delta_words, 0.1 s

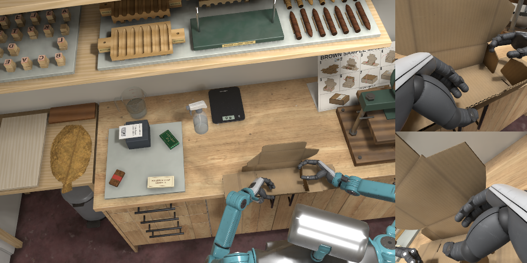R 337 1588 765, -99 10 -12, -11 7 99, 39, tips 15 20 124, 21 73 125, 4 75 126. L 196 1612 685, 70 71 -7, -10 0 -99, 30, tips 15 -24 124, 21 -69 126, 4 -69 125. Base. Camera 1676, -7 84 53, 100 8 0

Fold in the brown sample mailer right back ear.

R right 4 down 13 near 4 tipaway 7 tipleft 1 close 1t500499500i500500500m498500499 L left 1 down 1 away 10 tipaway 0 close 1t500500500i500500500m500500501 B500500500
